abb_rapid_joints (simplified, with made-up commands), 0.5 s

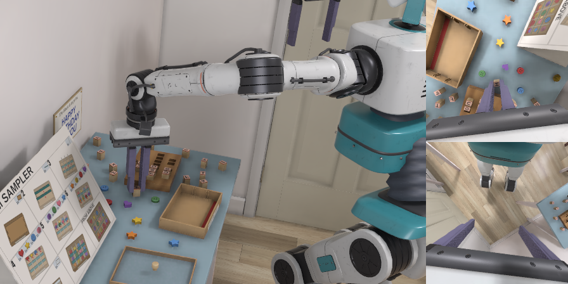R joints 123 9 -89 88 -57 97 -99, 372 20 295, 0 0 -100, 0 100 0, 128. L joints 49 108 -73 93 102 -68 -31, 257 633 26, 0 0 -100, 27 96 0, 16. Torso joints 208. Base. Camera -838 1317 817, 69 -57 -45, -58 -80 12
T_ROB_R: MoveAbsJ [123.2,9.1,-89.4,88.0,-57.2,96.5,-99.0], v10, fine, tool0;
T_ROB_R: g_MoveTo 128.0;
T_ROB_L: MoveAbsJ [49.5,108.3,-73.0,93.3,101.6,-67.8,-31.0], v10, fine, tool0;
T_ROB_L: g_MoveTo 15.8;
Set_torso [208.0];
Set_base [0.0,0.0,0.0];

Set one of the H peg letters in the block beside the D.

T_ROB_L: MoveAbsJ [50.5,110.1,-67.4,95.4,101.8,-74.1,-31.3], v100, fine, tool0;
T_ROB_L: g_MoveTo 0.0;
Set_base [-0.1,-0.1,0.0];
